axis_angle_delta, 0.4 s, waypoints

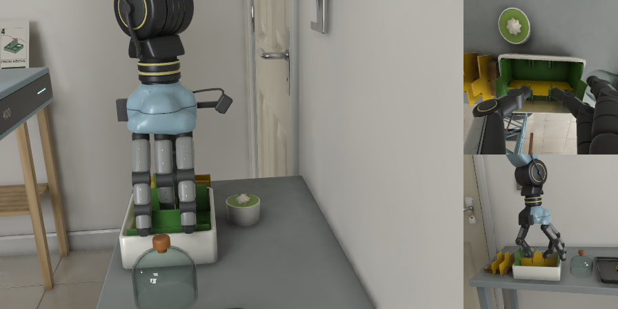R 476 -250 76, 0 -2 -100, 3 -100 2, 39, tips 0 -33 176, 30 95 176, 0 30 178, -30 95 176. Camera 555 -986 384, 2 95 -32, 100 -4 -4

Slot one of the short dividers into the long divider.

position: 0.0 0.1 2.2; rotation: 0.01 0.00 -1.00 1.0; gripper: 4.0; thumb: 0.0 0.0 0.0; index: 0.0 0.0 0.0; middle: 0.0 0.1 0.0; ring: 0.0 0.0 0.0
